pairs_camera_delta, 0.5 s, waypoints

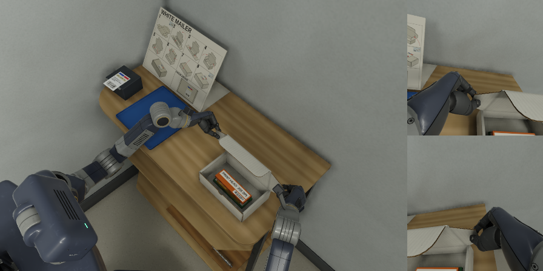R 252 174 1140, -32 -14 94, 90 -34 26, 0, tips 13 41 124, 17 51 126, 7 45 63, -10 42 56, -22 41 51. L 55 -4 1271, 63 71 31, -52 69 -51, 0, tips 13 -40 124, 17 -51 126, 6 -45 63, -10 -41 57, -22 -41 52. Base. Camera 2019, 0 -60 -80

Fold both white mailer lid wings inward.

R: position x=-30 y=-2 z=+4 rotation rx=-0.1 ry=+12.3 rz=+16.3 grip=+1 thumb thumb_x=+6 thumb_y=+31 thumb_z=-16 index index_x=+7 index_y=-33 index_z=-19 middle middle_x=+0 middle_y=+0 middle_z=+0 ring ring_x=+0 ring_y=+0 ring_z=+0 little little_x=+0 little_y=+0 little_z=+0 | L: position x=+0 y=+25 z=-16 rotation rx=-0.4 ry=-12.1 rz=-16.2 thumb thumb_x=+7 thumb_y=-33 thumb_z=-17 index index_x=+7 index_y=+33 index_z=-19 middle middle_x=+0 middle_y=+0 middle_z=+1 ring ring_x=+0 ring_y=-1 ring_z=-1 little little_x=+0 little_y=+0 little_z=-1 | base forward=+0 left=+0 turn_left=+0.0
